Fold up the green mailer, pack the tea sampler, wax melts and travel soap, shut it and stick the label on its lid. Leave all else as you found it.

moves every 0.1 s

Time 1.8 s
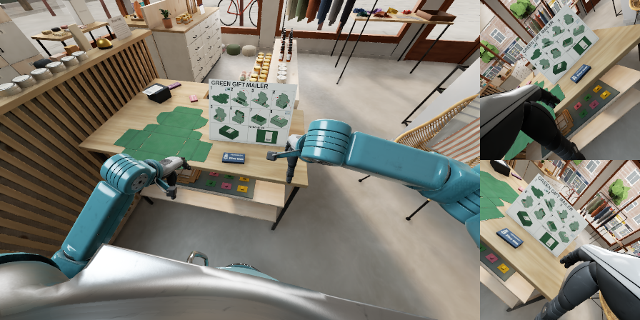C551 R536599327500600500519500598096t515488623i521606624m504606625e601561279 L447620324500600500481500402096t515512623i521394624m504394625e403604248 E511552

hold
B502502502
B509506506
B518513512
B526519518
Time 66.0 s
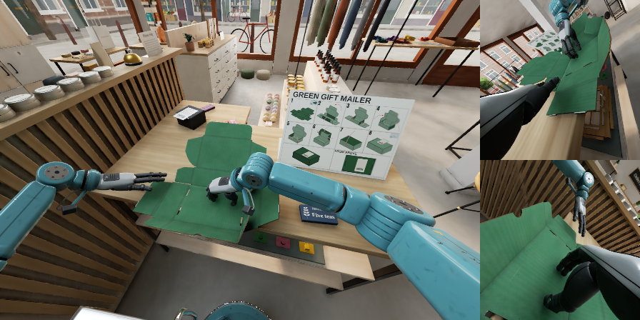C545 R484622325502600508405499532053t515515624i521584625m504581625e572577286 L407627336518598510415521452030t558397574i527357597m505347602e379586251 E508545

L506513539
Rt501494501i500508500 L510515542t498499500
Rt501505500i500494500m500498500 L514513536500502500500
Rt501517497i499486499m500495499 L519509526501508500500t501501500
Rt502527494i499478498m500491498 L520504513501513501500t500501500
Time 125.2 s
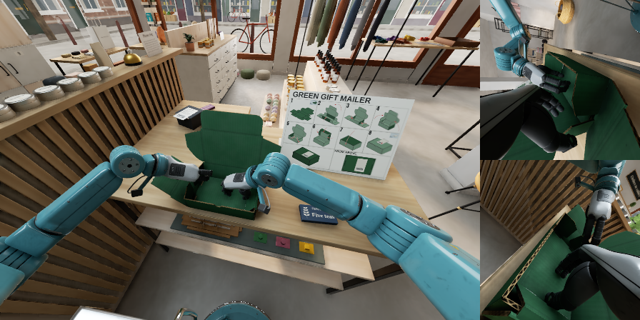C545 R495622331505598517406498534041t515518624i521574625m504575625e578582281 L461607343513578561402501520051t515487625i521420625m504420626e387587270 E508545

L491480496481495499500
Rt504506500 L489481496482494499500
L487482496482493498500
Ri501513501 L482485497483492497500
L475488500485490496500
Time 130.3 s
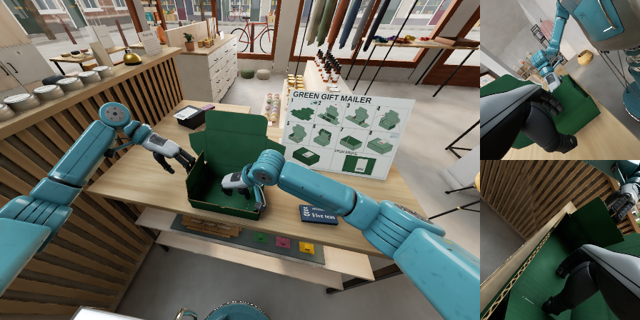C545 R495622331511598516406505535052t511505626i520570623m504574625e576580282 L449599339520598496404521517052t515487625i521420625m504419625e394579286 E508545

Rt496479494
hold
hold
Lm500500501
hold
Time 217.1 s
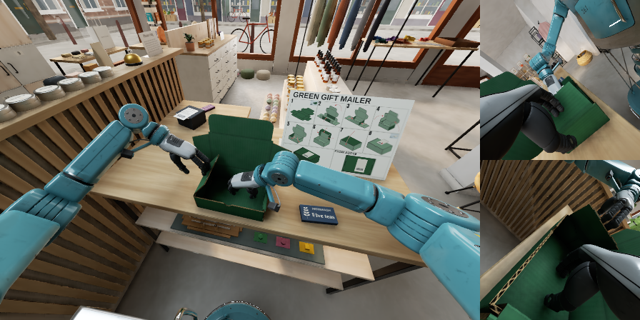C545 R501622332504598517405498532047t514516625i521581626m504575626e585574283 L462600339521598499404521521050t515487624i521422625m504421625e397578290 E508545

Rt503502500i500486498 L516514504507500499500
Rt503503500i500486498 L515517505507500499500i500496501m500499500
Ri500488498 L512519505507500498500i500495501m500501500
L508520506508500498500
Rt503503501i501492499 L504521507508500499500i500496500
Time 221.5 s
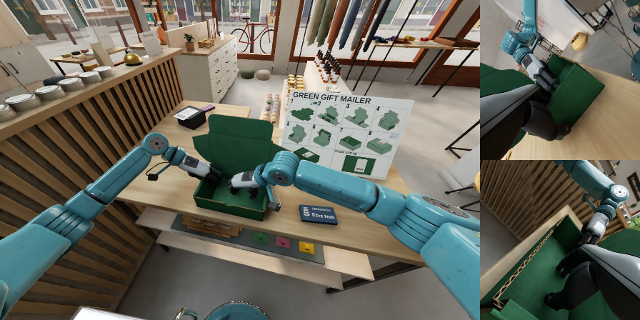C545 R502622332504598517405498533045t515518625i521581626m504575626e585574283 L468621346519596522404514524031t515464624i521417625m504418625e401587285 E508545

Ri500498500 Lt504471486i499523497m500512498
Ri500497500 L502501501t504472486i499521496m500510498
Ri500497500 Lt504472486i499519496m500508498
Ri500496500 Lt504472486m500507499
Rt503498501i500495500
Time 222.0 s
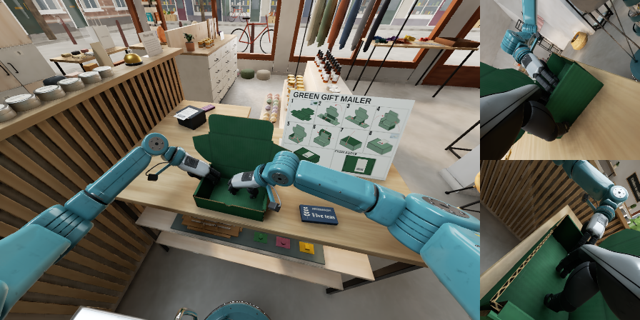C545 R502622332504598517405498532047t515516624i521580626m504575626e586574283 L468621346519596522404513524019t515460623i521425625m504425624e401587285 E508545

Ri500494500
Rt503499501 L504501500
Rt503500501i500493500 L504501500
Ri500492500
Rt503501501i500491500
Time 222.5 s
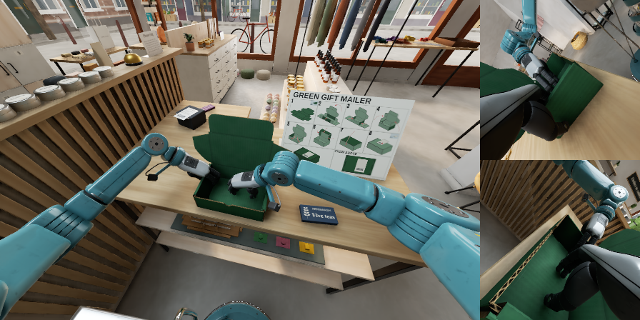C545 R502622332504598517405498532046t515516624i521579626m504575626e586574283 L468621346519596522404513524017t515459623i520428625m504427624e401587285 E508545

hold
Rt503502501i500490499
Rt503502500i500489499
Rt503503500i500488499
L504501500t503473486i500513497
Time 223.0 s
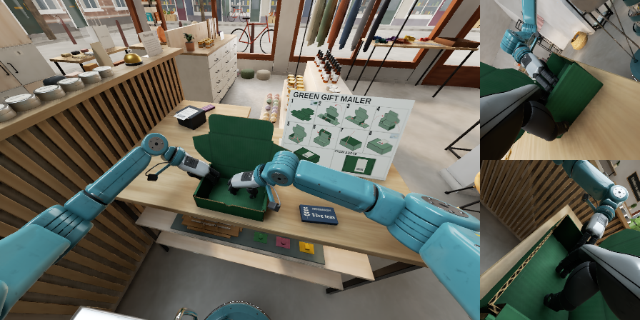C545 R501622332504598517405498532046t515516625i521578626m504575626e585574283 L468621346519596522404513524016t515459622i520428624m504428624e401587285 E508545

Rt504504500i500488498
L503500500
Rt504505500i500488498
hold
Ri500496499
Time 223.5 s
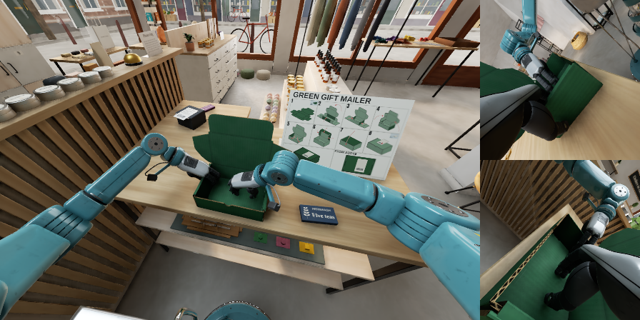C545 R502622332505598517406500533040t515518624i521570624m504575626e585574283 L467621346519596522404513524015t515458622i521428624m504428624e401587285 E508545

Ri500497500 Lt503474487
Rt503504500i500498500
Ri500499501
Ri500501501
Ri500502501
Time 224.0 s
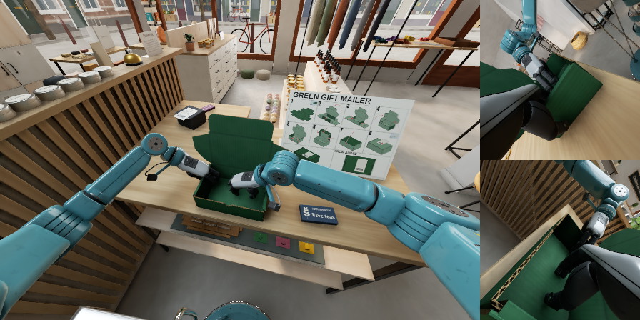C545 R502622332505598517405499533039t515518624i521570625m504575626e585574283 L467621346519596522404513523015t515458622i521428624m504428624e401587285 E508545

Ri501503501
Ri501504501
Ri501505501 L503501500
hold
Ri500506502 Lt503475488
Rt503503501i500507502
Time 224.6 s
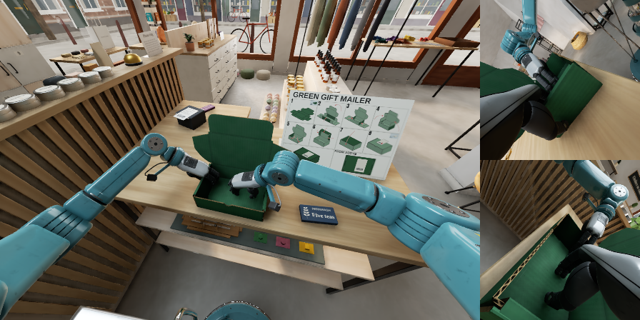C545 R502622332505598517405499533039t515519624i521570625m504575626e585574283 L467621346519596522404513523014t515458622i521429624m504428624e400587285 E508545

Ri500508502
Ri501509502 Lm501504499
Ri501510501
Rt503502500i501510501
Ri501511501
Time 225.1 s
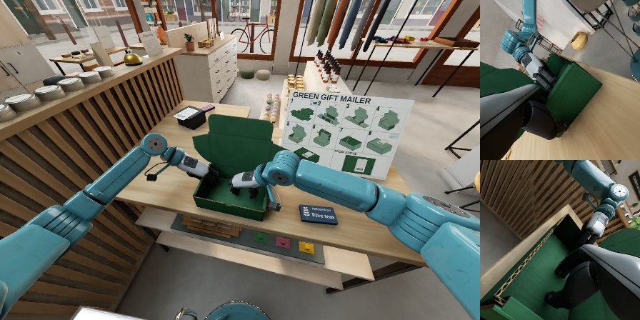C545 R502622332505598517405499533038t515520625i521572625m504575626e586574283 L467621346519596522404513523014t515457623i521429624m505428624e400587285 E508545

Rt503501500i501511501
Rt503500500i501512501 L503500500499500498500t503476488
L502499501499500495500
Ri500513502 L502499501498501493500t503473487i500516496m500507498
Rt502499501i500514502 L501498501498501492500m500508498
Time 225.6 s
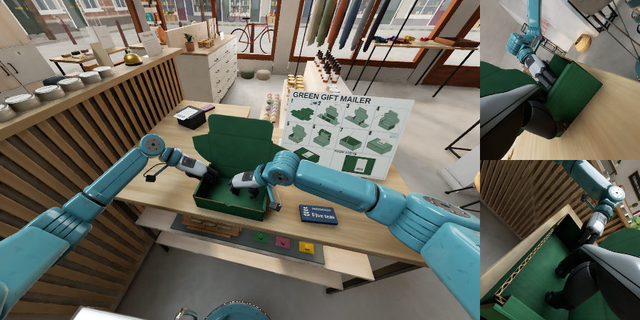C545 R502622332505598517405499533038t516520624i521572625m504575626e586574283 L467621346523595521404519523012t515457622i521430624m505429624e400587284 E508545

L502498501498501493500
Ri500515502 L503497500499500495500t503473487i499513496m500507498
Rt502499501i501516502 Li499511496m500504499
Ri501517501 L504497500500501498500t504473486m500504499
Rt502498501i501518501
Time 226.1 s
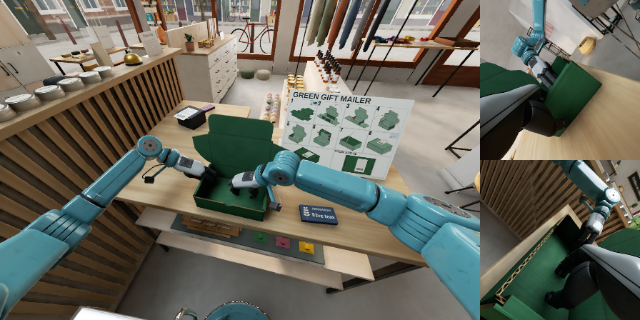C545 R502622332505598517405499532039t515520625i521572625m504575626e586574283 L466621346529594520406524523004t515454623i521436624m505433623e400588283 E508545

hold
Ri501518501
Rt502497500
Rt502497500 Lm500505498
Ri501516500 L505497500501500498500t503478489i500509497m500504499
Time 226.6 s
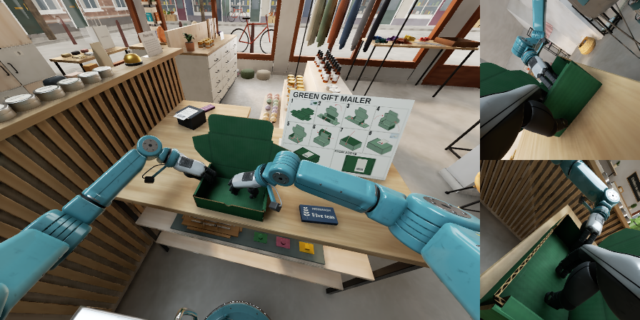C545 R502622332504598517405498532042t515519624i521577626m504575626e586574283 L466621346529594520406524523004t515454623i521436624m505433623e400588283 E508545

Rt502497500i501514500 L505495499507499500500t502484494i500505499m500501500
L506494498514498502500t502489496i500502500m499500500
Ri501510500 L506493498518498503500t501491497i500499500m500499500
Ri501507500 L505494498519497502500t501491496i500498500
Ri501504500 L504495498519497499500t500491497i500498500m500498501
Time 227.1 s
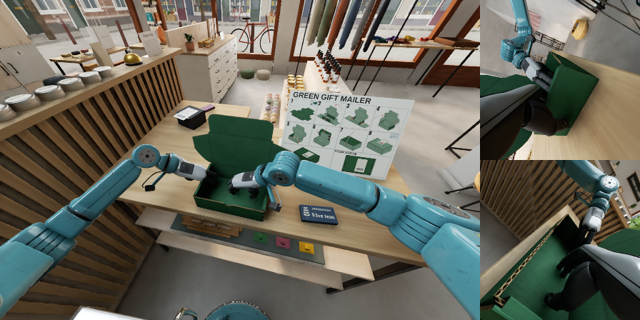C545 R502622332504598517405498532047t515518624i522585625m504575626e586574282 L467619346523586545404514523009t516457624i521434624m504433623e395590276 E508545

Ri500501501 L504497497519498496500t500490496m500498501
Rt502498502i500498501 L503498498519498495500t500491497i500499501m500498501
Ri500496501 L503498498518498495500i500498500m500498500
Ri500495501 L503498499512499496500t499491497
Rt502499501i500493500 Lt499491497i500499500m500499500
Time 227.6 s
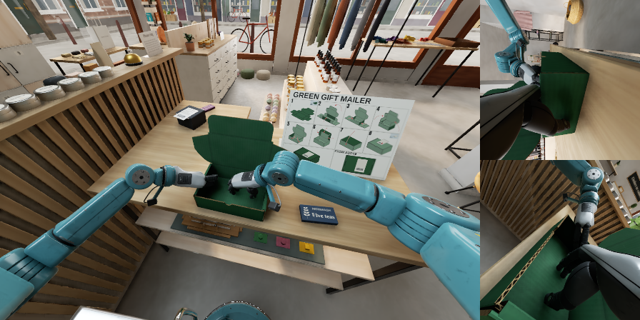C545 R502622332504598517405498532047t515517625i521583626m504575626e586574283 L467618346527569567404514524012t517458625i521432624m504430624e391593265 E508545

Ri500492500
Ri500491499 L503498501501500500500t499492497
Rt503501500i500490499
Ri500488499 Li500499500
Rt503502500i500488499
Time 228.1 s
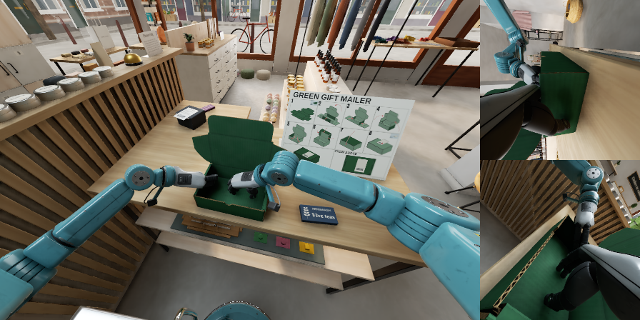C545 R501622332505598517405499533047t514516625i521581626m504575626e585574283 L467618346526569568404513524012t517458625i521432624m504430624e391593264 E508545

Ri500488499
Rt503503500i500488499
Ri500488499 Lt500488496i500503500m500501500
Rt503504500 Lt501478490i500510498m500505499
Lt503468482i500517495m500509497
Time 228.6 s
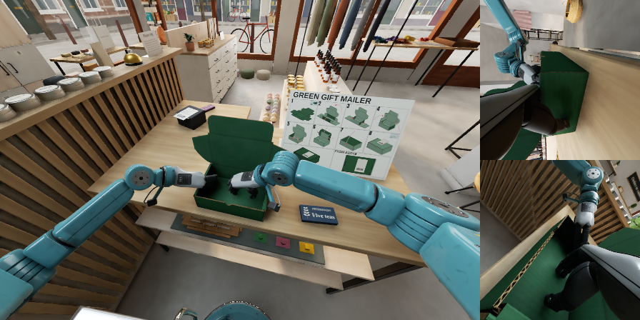C545 R502622332504598517405498532045t514516625i521576625m504575626e585574283 L467618346526569568404513523007t517456624i521436624m504432624e391593264 E508545

Rt504505500i501490499 L503499500t503468482
Rt504506500 Lt503468483i499514495m500507498
Rt504507500
hold
Rt503508499i500490498
hold
Rt503508499
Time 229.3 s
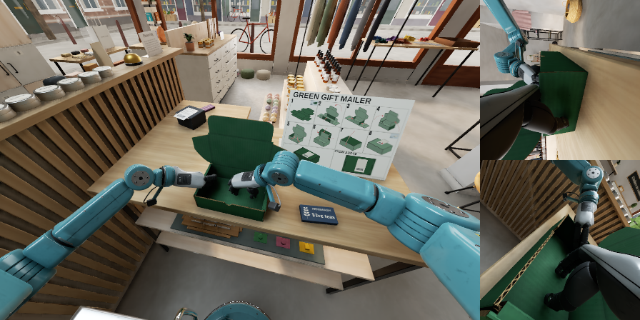C545 R502622332505598517406499533042t515517624i522573625m504575626e586574283 L466618346526569568404513523004t517454624i521436624m504434624e391593264 E508545

Rt503508500 L505501500t502472486i500512496m500505498
L505504500t502475488i500510497m500504499
Ri500493500 L505507500t502478490i500508498m500503499
Rt504508500i500495500 L505510500t502479490i500507498
Ri500496500 L504511500t502480491i500506498
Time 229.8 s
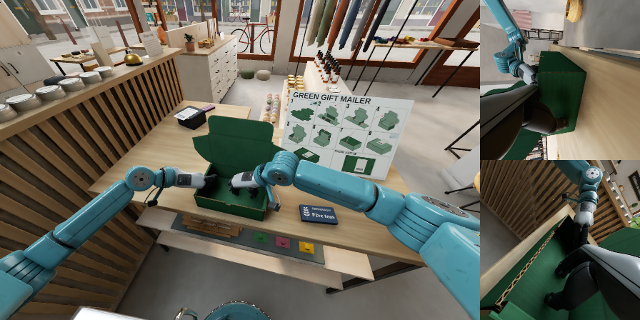C545 R502622332505598517406499533040t515518624i521571625m504575626e585574283 L467619347526568568404514523005t515454624i521436624m504433624e391594264 E508545

Ri500497501 Lt502481491m501502499
Ri500498501 L505510500t502482492i500505498
Li500505499
Rt504508499i500499500 Lm500502500
Ri500501500 L505510500t503485494i500504499
L505512501500501500500t503488495i500502499m500501500
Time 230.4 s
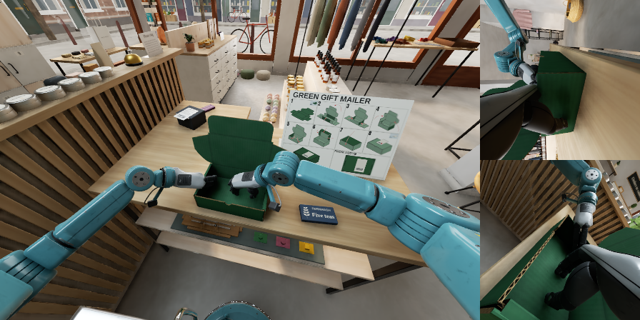C545 R502622332505598517405499532040t515518624i521571625m504575626e586574283 L466619346526569568404514523005t514454624i521436624m504433624e391593264 E508545

Ri500502500 L505514501t503490496i500501500m499500500
L505515501t503491497i500499500m500499500
Rt505507500i500502501 L505516501t503492497
Ri500502501 Lt503492498i500499501
L504514501t503493498i500499501
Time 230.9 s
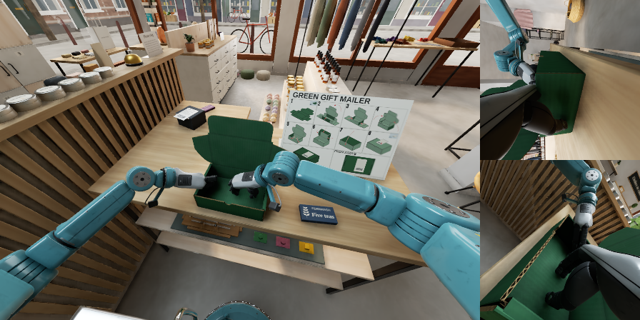C545 R502622332505598517405499532039t514520624i521573625m504575626e586574283 L467620347526570567404515522007t512456624i521434624m504432624e391594265 E508545

Ri501503501 L504510501i500499500m500499500
Rt506506500 L504506501i500499500
Ri501504502 Lt504493498
Rt505505500 L504506501
hold
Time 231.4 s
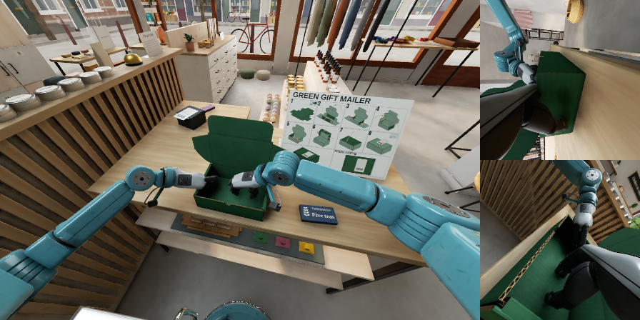C545 R502622332505598517405499532039t515519625i521572625m504575626e586574283 L467620346526570567404514523009t513456624i521433625m504431624e391593265 E508545

Ri500506501
hold
Ri500507501
Ri500507501
Ri500508501
Rt505504500
Rt505504499i500509500
hold
Ri500509501
Rt505503500
Ri500509502
Rt506502501i500510502
hold
Li500499500
Ri500511501 L503505500t502498499i500498500m500499501
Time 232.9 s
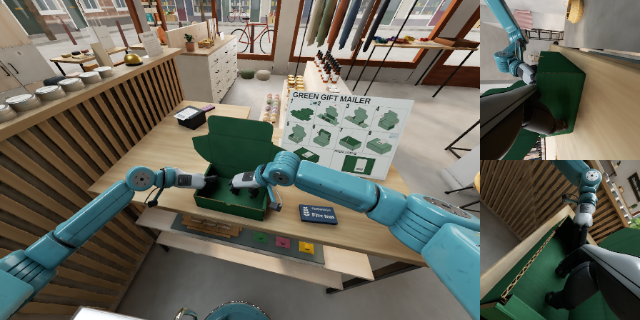C545 R502622332504598517405499532039t515520624i521573625m504575626e586574283 L467619346526569567404514523010t513457624i521433625m504431624e391594264 E508545

Rt506501500 L502503500t502512501i500495501m500496501
Ri501512501 L502502500t503516500i500493501m500494501
L501501500t502522500
Rt506500500i500512501 L502496502t500517499
L503491504
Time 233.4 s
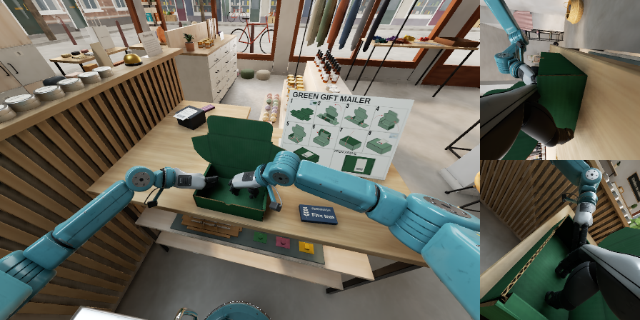C545 R502622332504598517405498532039t515520624i522574625m504575626e586574283 L467619345527569567404514524034t516475625i521426626m504425625e390593264 E508545

Rt505499501 L502491504t500504500
Ri500513502 L501495503
hold
Rt505498501 L500501502
Ri500514501
Ri500515501
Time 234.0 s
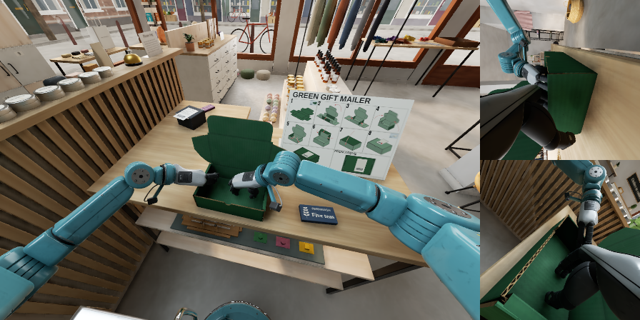C545 R502622332504598517405498532039t515520624i521573626m504575626e586574283 L468615346527569568404514524041t515481625i521425626m504425625e391593266 E508545

hold
Rt505498501i500516501
Rt505497501
L499502502
Ri500517500
Rt505496500
hold
Ri501509500
Ri501508500
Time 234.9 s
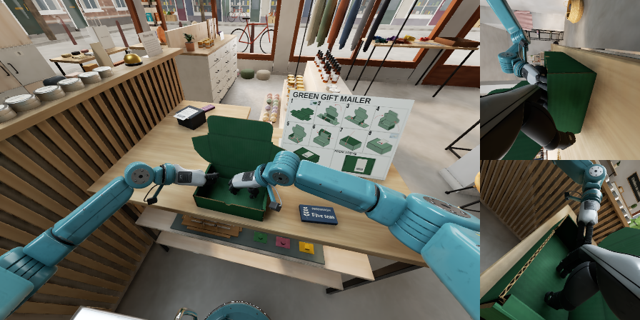C545 R502622332504598518405498532044t516519624i521580626m504575626e586574283 L468616346527569568404514524041t515481625i521425626m504425625e390593265 E508545

Rt504496501i501507500 L499497499498501500500
Ri501506500 L496487492493502502500
Ri501505501 L494477486488501503500
Ri501504501 L493473484486500503500
Ri501503501 L493476487485497503500
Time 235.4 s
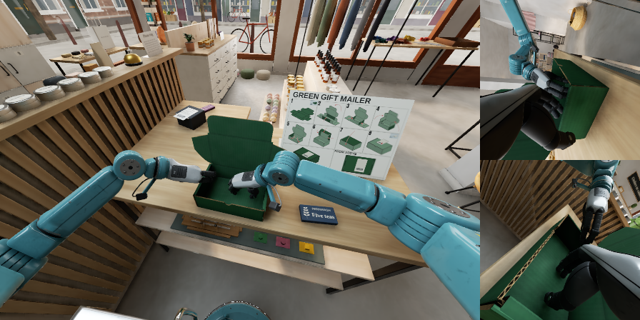C545 R502622332504598518405498532044t516518624i521580625m504575626e585574283 L465607340525578557404514523041t515481625i521425626m504425625e387587268 E508545

Ri501503501 L493482494485493503500
Ri501502501 L493487500485490503500
Rt503497501i501501501 L493491502485489503500
L493492503485488503500
Ri501500500 L493492504486487503500
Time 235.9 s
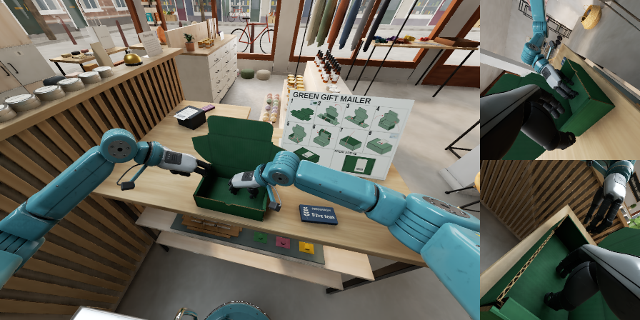C545 R502622332504598518405498532044t516518624i521578626m504575626e586574283 L461600337512592537401512502041t515481625i521425626m504425625e386581275 E508545

Ri501500500 L494492505486487503500
Ri501499500 L494492504485488503500
L493493504485488503500
Ri501498500 L492493505485488501500
Rt503498501i501497500 L492494506485488499500
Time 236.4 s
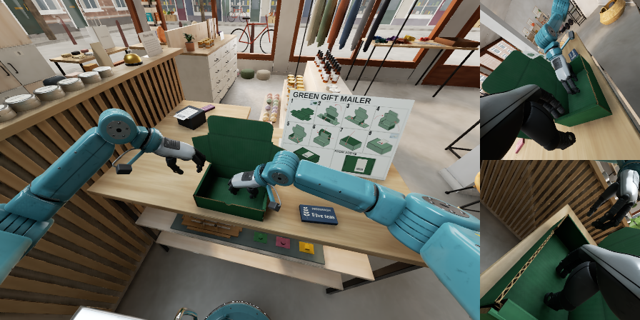C545 R502622332504598517406499533044t516517624i521578626m504575626e585574283 L457596338501599514403504478041t515481625i521425626m504425625e388578282 E508545

Rt502499501 L491496508486489497500
Ri501496500 L491498509486490494500
L491498509486490492500
Ri501495500 L491499509487490491500
Rt502500501i501494500 L490500510487490490500
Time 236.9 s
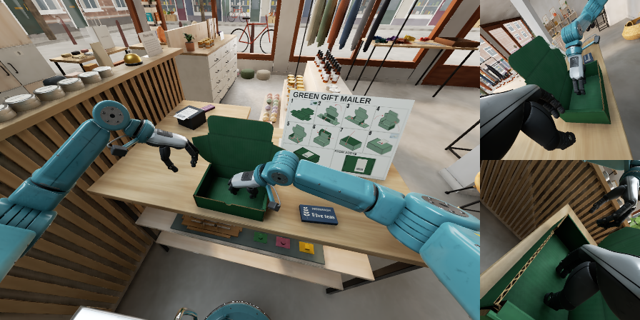C545 R502622332505598517406499533044t516517625i521578625m504575626e585574283 L453594340510599491409506460041t515481625i521425626m504425625e389577284 E508545

L490501510487490490500
Ri501493500 L490501509487491491500
L490500509487491491500
Rt502501500i501493500 L490500509486490491500
Ri501492500 L490501509486490490500
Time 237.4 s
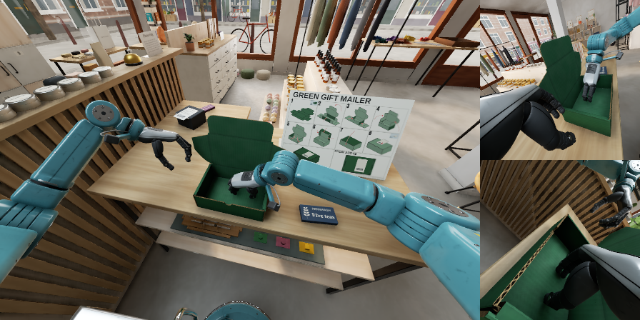C545 R502622332505598517406499533044t516517625i521577626m504575626e585574283 L448593344533590470420509441041t515481625i521425626m504425625e390577284 E508545

Ri501492499 L490501509487490490500
Rt501502500i501492499 L492501508489492492500
hold
Rt501503500i501492499 L500501503498499499500
Ri501492499
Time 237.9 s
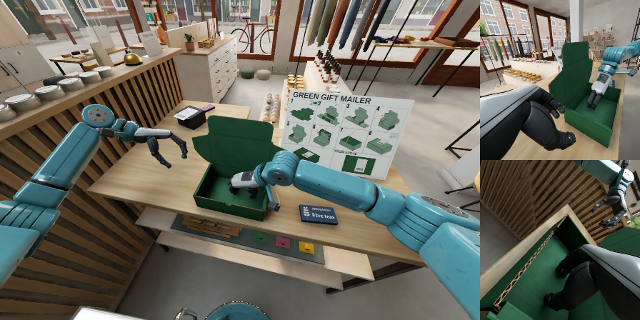C545 R502622332504598517406498533044t515517625i521576626m504575626e585574283 L445593346546580461428508431041t515481625i521425626m504425625e390578284 E508545

Rt501504500
Ri501491499
hold
hold
Rt501505500 L501500501
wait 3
Rt501506500i500491499 L496501505494496496500
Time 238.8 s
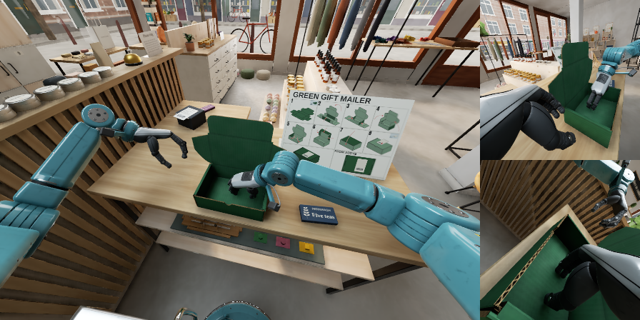C545 R502622332505598517406498533043t515517625i522575625m504575626e585574283 L446592346546580461428508431041t515481625i521425626m504425625e390578284 E508545

L492501508489492492500
Rt502506499 L490502509487490491500
L491502510487490491500
Rt502507499i500492499 L496501517487491491500
L504502525489492492500
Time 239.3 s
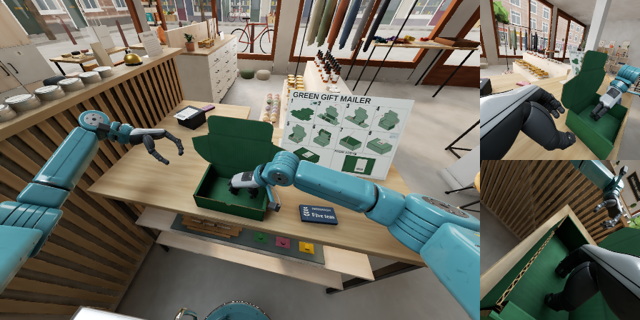C545 R502622332504598517406498533043t515517624i521574625m504575626e585574283 L442592350564562455441502420041t515481625i521425626m504425625e392579285 E508545

Ri500493499 L516502529
L526501526498498499500
Rt503508500 L534501511
L534501494
Rt503508500i500493500 L519502480500500500500
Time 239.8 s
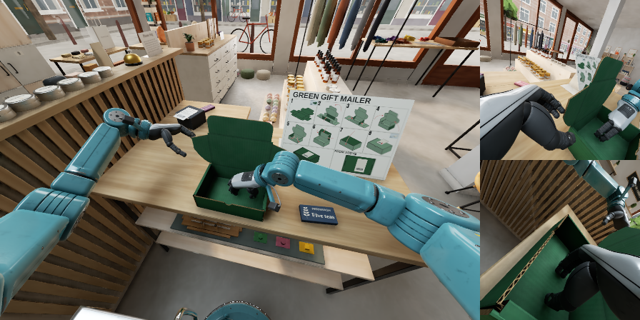C545 R502622332504598517406498533042t515518624i521574625m504575626e585574283 L456591357568557454444500417041t515481625i521425626m504425625e400580291 E508545

L504501473
Rt503508500 L500501470
Ri500494500 L506501470
Ri500495500 L514501474500497500500
L521502477499492500500i501503499
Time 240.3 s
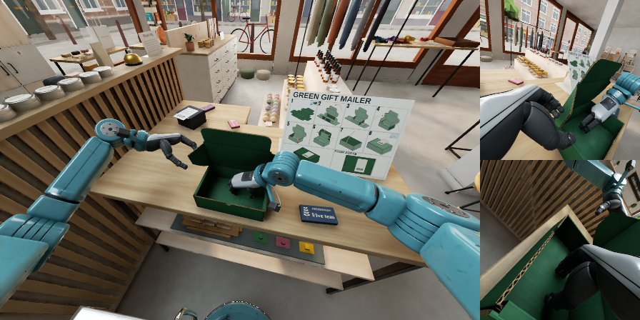C545 R502622332504598517405498533042t515517625i521573625m504575626e586574283 L458591344568558455445500416043t515481625i520422626m504425625e392585278 E508545

Rt504509499 L527502482499488500500i502504499
Ri500496500 L528502487500485500500
Rt504509499 L527502493500483499500
Ri500496499 L524501498500482499500
Rt504509499 L521501501499481500500
